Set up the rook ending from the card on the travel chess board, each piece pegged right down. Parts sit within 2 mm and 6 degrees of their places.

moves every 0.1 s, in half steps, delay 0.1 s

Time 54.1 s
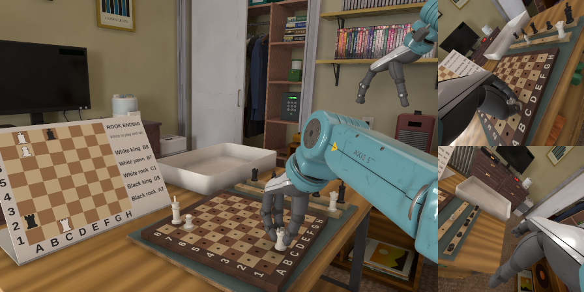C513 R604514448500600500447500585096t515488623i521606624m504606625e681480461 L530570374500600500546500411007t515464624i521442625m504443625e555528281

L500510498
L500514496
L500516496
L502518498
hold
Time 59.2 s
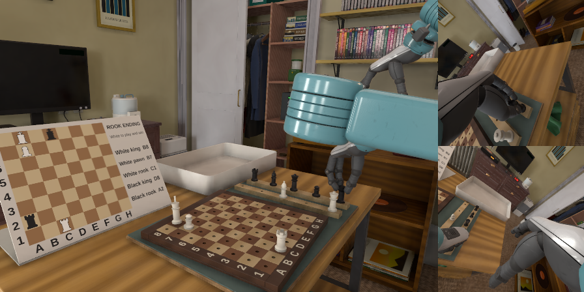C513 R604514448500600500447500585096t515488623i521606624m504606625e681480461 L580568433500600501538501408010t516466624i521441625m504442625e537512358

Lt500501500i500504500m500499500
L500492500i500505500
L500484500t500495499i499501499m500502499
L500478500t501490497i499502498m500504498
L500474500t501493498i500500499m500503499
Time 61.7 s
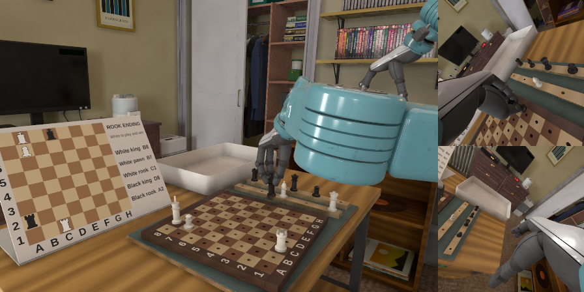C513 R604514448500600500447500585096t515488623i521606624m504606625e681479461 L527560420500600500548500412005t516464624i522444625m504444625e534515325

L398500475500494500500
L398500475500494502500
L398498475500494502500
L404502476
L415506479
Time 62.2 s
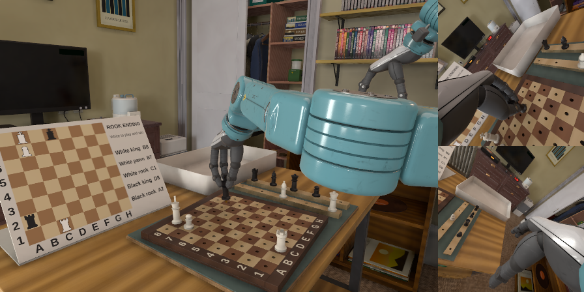C513 R604514448500600500447500585096t515488623i521606624m504606625e681479461 L500560414500600500553500415005t516464624i522445625m504444625e534516324

L439514485500498502500
L464518493
L486514497t501487496i499507498
L496510500t500490497i499505498m500506497
hold
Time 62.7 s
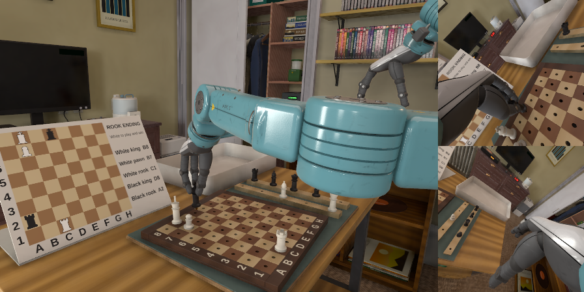C513 R604514448500600500447500585096t515488623i521606624m504606625e681479461 L489563411500600500554500416005t516464624i522444625m504444626e533518326

L500502500
hold
hold
L498502500
hold
L498506500
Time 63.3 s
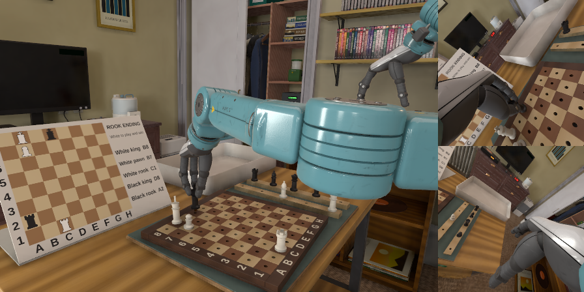C513 R604514448500600500447500585096t515488623i521606624m504606625e681479461 L488564411499600500554500416006t516465624i522444625m504444625e533518326

L500508498
L502512496
L504514496t500488496i499506498
L504516496t501486495i499507497m500506497
Lt501485494i499508497
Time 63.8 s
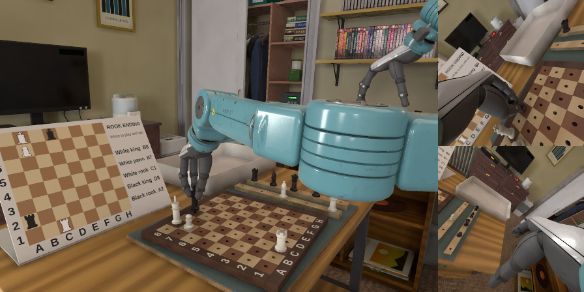C513 R604514448500600500447500585096t515488623i521606624m504606625e681479461 L489565411499600501554501416005t516465624i521444625m504444625e533519325

Lt501484495m500506498
Lt501485495i499509497
Lt500486495i499508497
L500508498t500488496
L500514498t500489496i500507497m501505498
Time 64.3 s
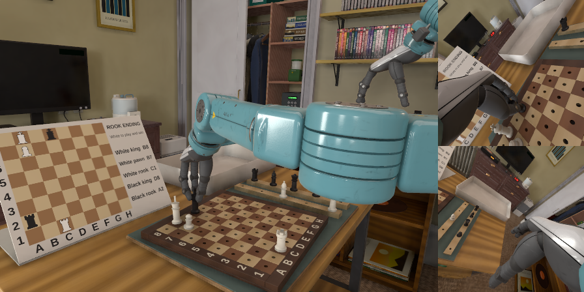C513 R604514448500600500447500585096t515488623i521606624m504606625e681479461 L489566411499600500554501416005t516464624i521444625m503444625e533519325

L502518498i500506498
L500522496t500489496
L500522496t499490497
Li499505498m501504499
hold
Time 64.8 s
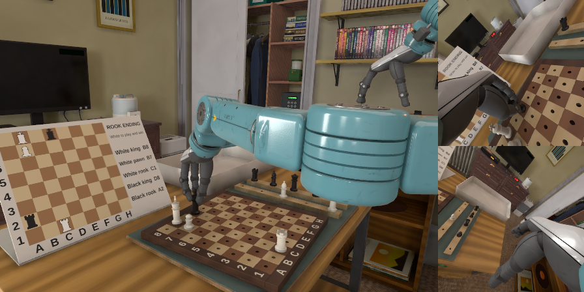C513 R604514448500600500447500585096t515488623i521606624m504606625e681479461 L489567411498600502554502416005t516465624i521444625m504445624e533519324

hold
L500524496
L500526496
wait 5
L500522496
L500516498t500490497m500503500
L500512500e500492502
L500506500
L500500500
L500496502
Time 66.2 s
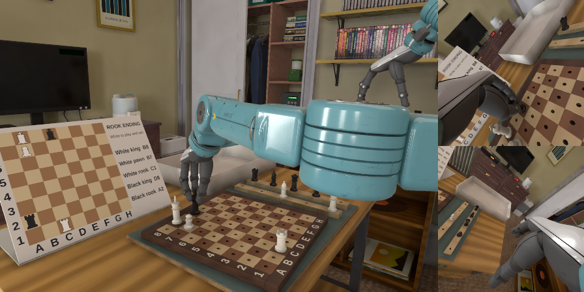C513 R604514448500600500447500585096t515488623i521606624m504606625e681480461 L489567411499600500554501416005t516465624i521444625m504445625e533518325

hold
hold
hold
hold
Lt500493498i500504499
Lt500498500i500501500m500501500
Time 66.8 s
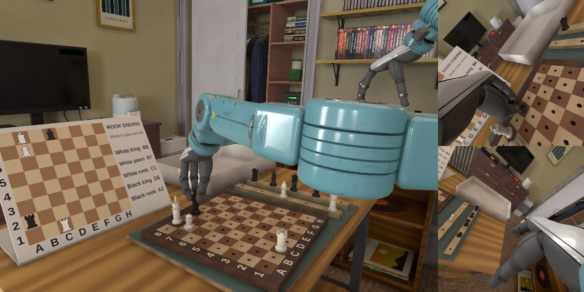C513 R604514448500600500447500585096t515488623i521606624m504606625e681479461 L489566411499600500554500416005t516465624i521444625m504445625e533518325

Lt500501500i500499500m500499500
Lt500501500
Lt500502500i500498500m500498500
Lt500502500i500498500m500497500
Lt500505500i500494500m500492500
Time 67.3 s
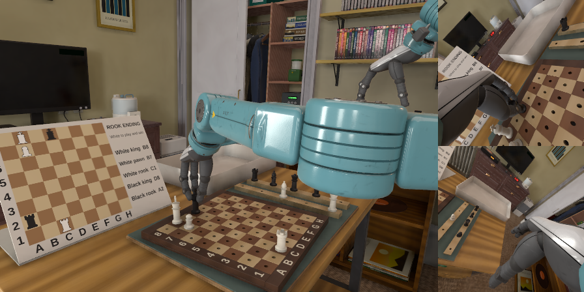C513 R604514448500600500447500585096t515488623i521606624m504606625e681479461 L489566411499600500554500416010t516467624i522442625m504443625e533518325

Lt500506500i499490500m500488500
Lt499505500i500493500m500492500
Lm500497500
hold
L500500500
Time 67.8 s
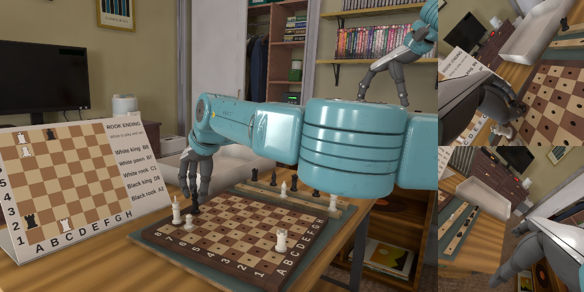C513 R604514448500600500447500585096t515488623i521606624m504606625e681479461 L489566411499600500554500416026t515474624i521433625m504432625e533518325

L500498500
hold
L500496500i500499500
L500484500
L500470502
L505466508
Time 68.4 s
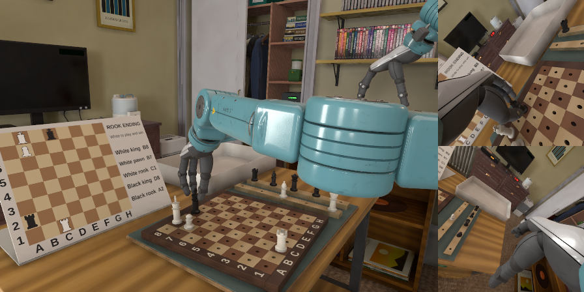C513 R604514448500600500447500585096t515488623i521606624m504606625e681479461 L489563411499600500554501416026t515474624i521432625m504432625e533517325

L514470521
L530478547
L546488570
L555494583
L559498589e503484564
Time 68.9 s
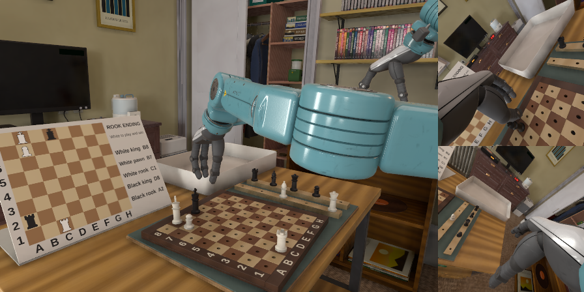C513 R604514448500600500447500585096t515488623i521606624m504606625e681479461 L498558425499600500554500416026t515474624i521432625m504432625e533514335

L561498591
L561498591
L561500589
L561498591
L559498591e525490584
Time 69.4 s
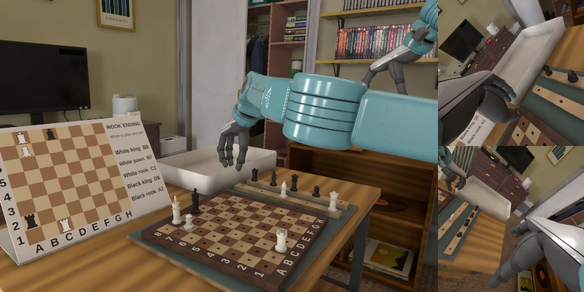C513 R604514448500600500447500585096t515488623i521606624m504606625e681479461 L514557449499600500554500416026t515474624i521432625m504432625e536512356

L559500589e533486587
L557502585
L552504577
L538514555
L521518534
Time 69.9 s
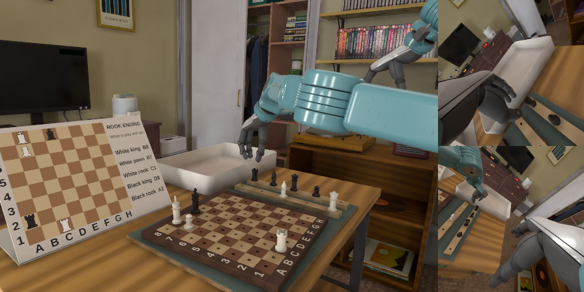C513 R604514448500600500447500585096t515488623i521606624m504606625e681479461 L528558470500600500554500416026t515474624i521432625m504432625e545511376

L509516515
L502508504
L498504500
hold
hold
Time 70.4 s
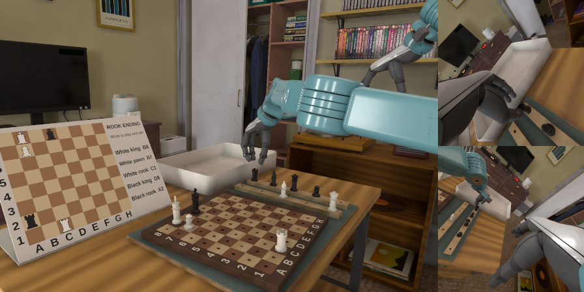C513 R604514448500600500447500585096t515488623i521606624m504606625e681479461 L529561472499600500554500416026t515474624i521432625m504432625e546512378

hold
L500490500
L500482502
L500482504
hold
L500504502
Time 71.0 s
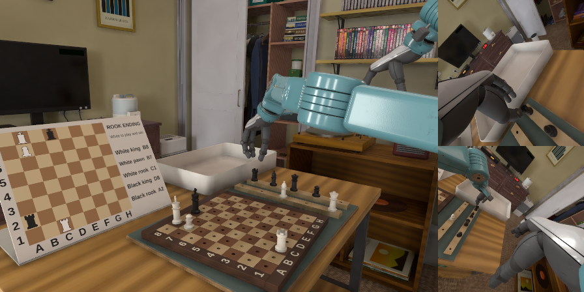C513 R604514448500600500447500585096t515488623i521606624m504606625e681479461 L529558472499600500554500416026t515474624i521432625m504432625e547511378

L500514500
L500516500
L500510500
L500504500
hold
